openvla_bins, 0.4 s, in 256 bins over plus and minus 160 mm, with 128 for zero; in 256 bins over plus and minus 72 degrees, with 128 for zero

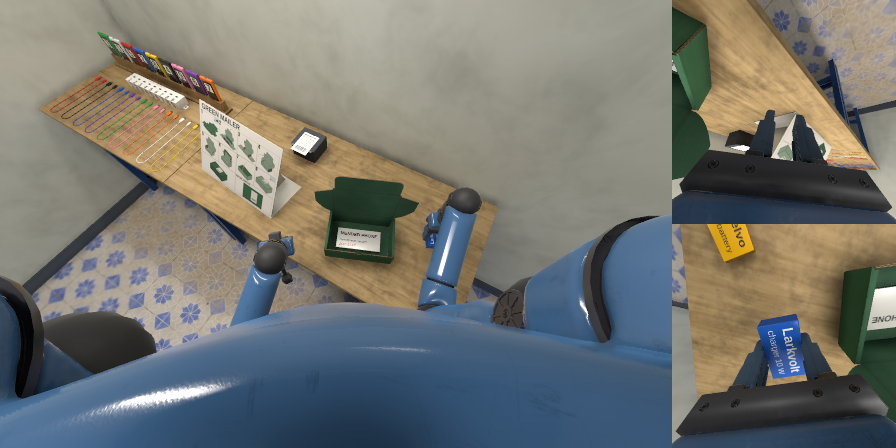R 331 41 826, 1 44 90, -100 -7 4, 45. L -182 58 807, -11 -12 99, -98 17 -9, 27. Base. Camera 879, 0 -44 -90

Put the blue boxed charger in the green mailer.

47 116 126 128 129 131 110 128 128 128 128 128 128 73 128 128 128
